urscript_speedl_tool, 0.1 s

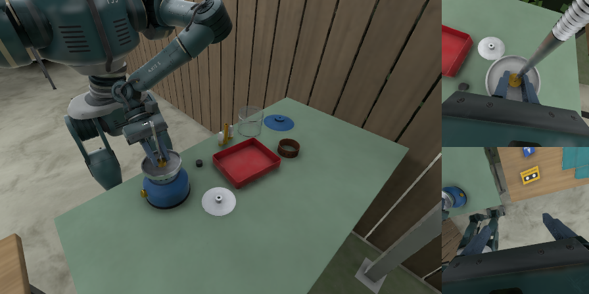R -553 116 230, 0 100 0, -76 0 -65, 110. L -172 426 447, 43 75 -51, -76 -1 -65, 25. Base. Camera 570, 0 65 76, 100 0 0

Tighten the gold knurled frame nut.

speedl(in_tool([0.000, 0.000, 0.000, 0.00, 0.00, 0.00]), a=5) # right
rq_move(0) # right
speedl(in_tool([-0.001, -0.002, -0.001, -1.14, -0.02, 1.31]), a=5) # left
rq_move(211) # left
set_base([0.000, 0.000, 0.00])
